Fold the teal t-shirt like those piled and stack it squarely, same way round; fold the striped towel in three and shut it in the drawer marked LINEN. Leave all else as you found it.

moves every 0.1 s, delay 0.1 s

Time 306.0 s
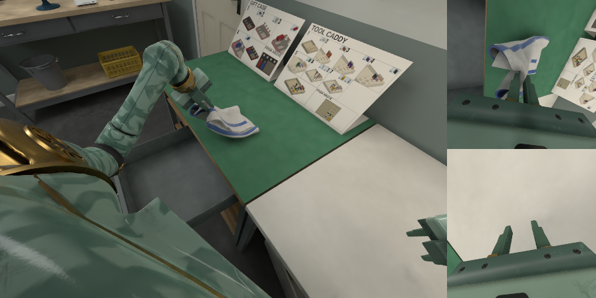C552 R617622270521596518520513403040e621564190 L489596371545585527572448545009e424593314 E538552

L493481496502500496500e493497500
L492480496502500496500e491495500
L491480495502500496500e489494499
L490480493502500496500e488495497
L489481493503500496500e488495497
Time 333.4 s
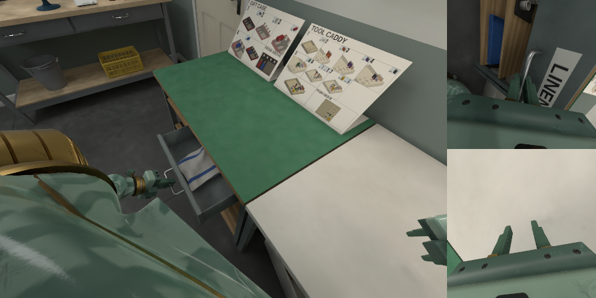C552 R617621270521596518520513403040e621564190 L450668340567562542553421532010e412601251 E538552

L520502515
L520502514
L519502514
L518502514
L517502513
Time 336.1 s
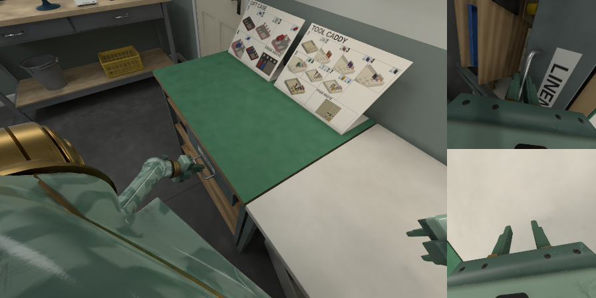C552 R617621270521596518520513403040e621564190 L478668356567562542553421532010e425610267 E538552

L506500504
L505500504
L505500504
L506500504
L506500505
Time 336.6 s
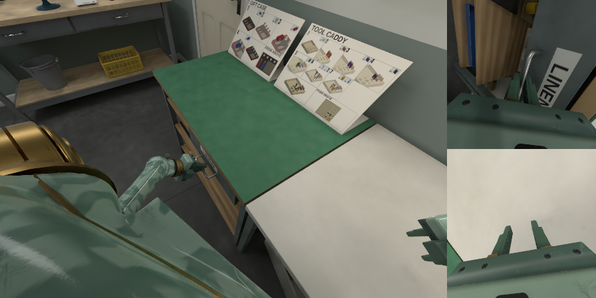C552 R617621270521596518520513403040e621564190 L480668358567562542553421532010e427610268 E538552

L506500505
L505500504
L505500504
L506500505
L500500500500500500500
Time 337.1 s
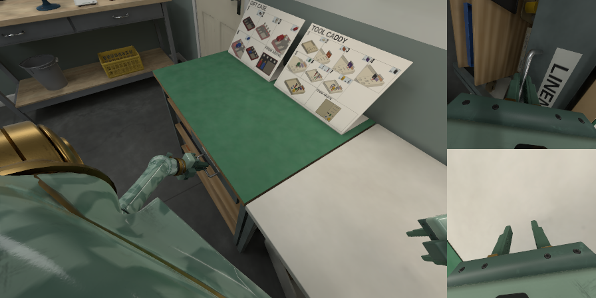C552 R617621270521596518520513403040e621564190 L482668359567562542553421532010e428611270 E538552

hold
hold
hold
hold
hold
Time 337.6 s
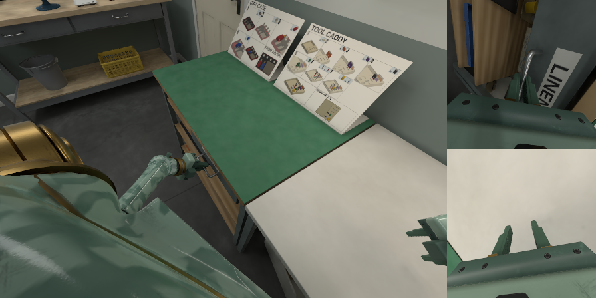C552 R617621270521596518520513403040e621564190 L482668359567562542553421532010e428611269 E538552

L501500501500500499520
hold
hold
hold
hold
L497498499
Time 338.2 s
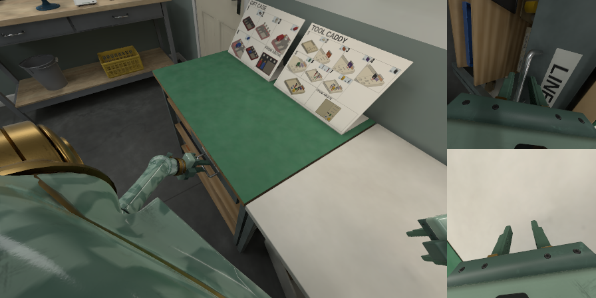C552 R617621270521596518520513403040e621564190 L482668359567561542552421532030e428611269 E538552

L495496497
L493494496
L492493495
L491491494
L490490493500500500507
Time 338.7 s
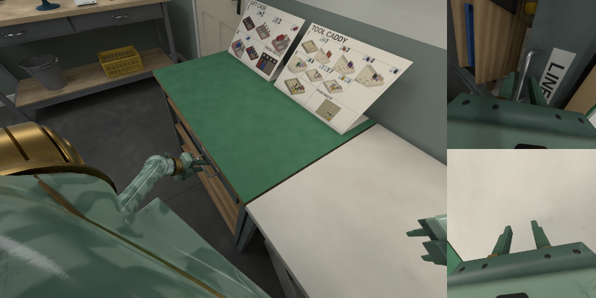C552 R617621270521596518520513403040e621564190 L479665357567561542552421532030e425610267 E538552

L489489493
L487488492499500501506
L486487491
L486486490499500501507
L486485488499500501500
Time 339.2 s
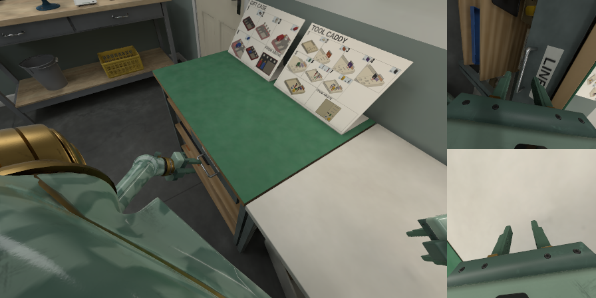C552 R617621270521596518520513403040e621564190 L472658352566563541553422533050e416605261 E538552

L486485488499500501507e488492486
L487485488499500501500
L487485487499500501507
L487485487499500501500
L488485488500500501506
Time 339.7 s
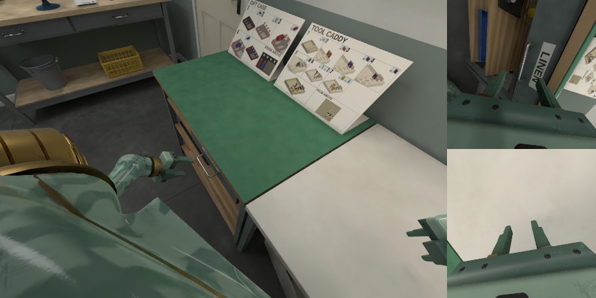C552 R617621270521596518520513403040e621564190 L464650345564565540555424535064e409600254 E538552

L490487490500500501500
L491489491499500501500
L494493494
hold
L500499500
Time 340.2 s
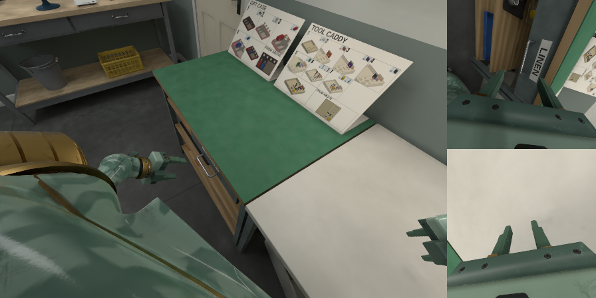C552 R617621270521596518520513403040e621564190 L460645341563567539556426536070e405596250 E538552

L500499500
hold
E490499
E470496
E440491
E410487
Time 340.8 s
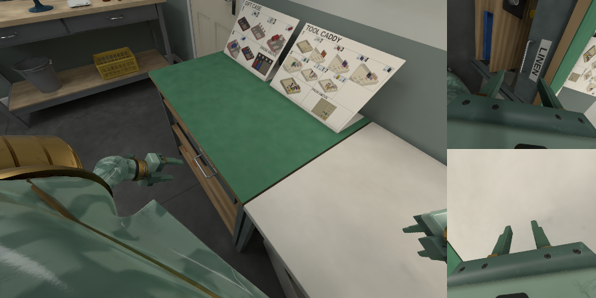C552 R614622278520596519527513405040e624564198 L452645337560567544554426540070e403596243 E534551

E382483
E361480
E348478
E345478
E352479
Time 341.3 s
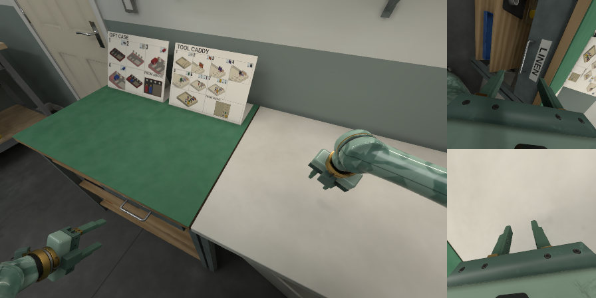C546 R558624338503596527582513444040e616566283 L396647280518567572516426565070e418598176 E494546

E367481
E389484
E419488
E453493
hold
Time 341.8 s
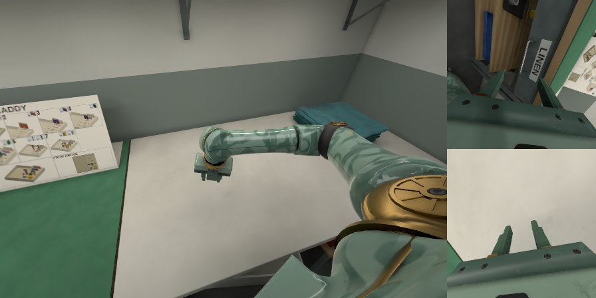C541 R482625350486596524599513504040e562568340 L386648206472567569474426561070e466600137 E458540

hold
hold
hold
hold
hold
